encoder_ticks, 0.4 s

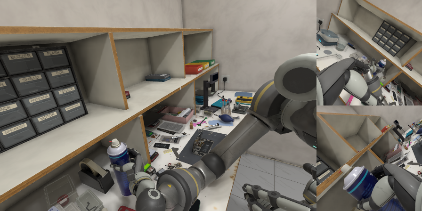R joints 86 -1 -34 72 -72 -108 154, 823 -193 972, 80 -60 -1, -60 -80 2, 58, tips 12 4 104, 17 74 105, 3 75 105, -11 75 102, -24 73 92. L joints 78 51 2 144 86 -75 102, 542 112 1116, -1 -95 -32, -99 -3 13, 81, tips 13 10 103, 18 -89 104, 3 -89 105, -11 -90 102, -24 -88 86. Torso joints 99. Camera 721 241 1316, -11 -92 -37, -98 17 -12
3027,2032,1665,2867,1227,822,3800,58,12,4,104,17,74,105,3,75,105,-11,75,102,-24,73,92,2935,2623,2070,3684,3032,1190,3214,81,13,10,103,18,-89,104,3,-89,105,-11,-90,102,-24,-88,86,99

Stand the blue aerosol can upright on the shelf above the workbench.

3082,2053,1664,3020,1229,801,3613,43,15,45,94,17,52,103,3,63,104,-10,70,102,-23,71,93,2936,2623,2071,3685,3033,1190,3215,81,13,10,103,18,-89,104,3,-89,105,-11,-90,102,-24,-88,86,99
